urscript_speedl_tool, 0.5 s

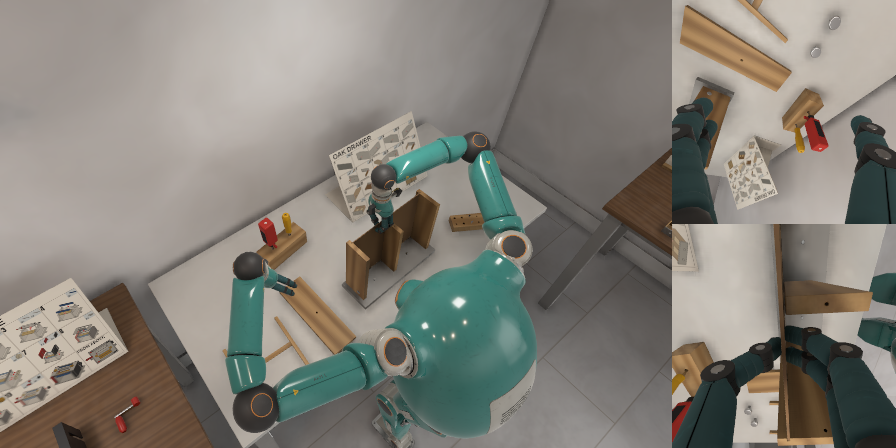R 123 1140 844, 1 100 0, 66 0 -75, 0, tips 0 -7 144, 12 6 146, -12 6 146. L -209 1067 597, 1 93 36, -95 -10 29, 126, tips 0 75 146, 12 -74 146, -12 -74 146. Base. Camera 1403, -1 80 60, 100 2 0

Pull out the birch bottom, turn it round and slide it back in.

speedl(in_tool([0.001, -0.001, -0.020, 0.00, 0.00, 0.00]), a=5) # right
rq_move(255) # right
set_thumb([0.000, 0.000, 0.000]) # right
set_index([0.000, 0.000, 0.000]) # right
set_middle([0.000, 0.000, 0.000]) # right
speedl(in_tool([0.000, 0.000, 0.000, 0.00, 0.00, 0.00]), a=5) # left
rq_move(0) # left
set_thumb([0.000, 0.000, 0.000]) # left
set_index([0.000, 0.000, 0.000]) # left
set_middle([0.000, 0.000, 0.000]) # left
set_base([0.000, 0.000, 0.000])
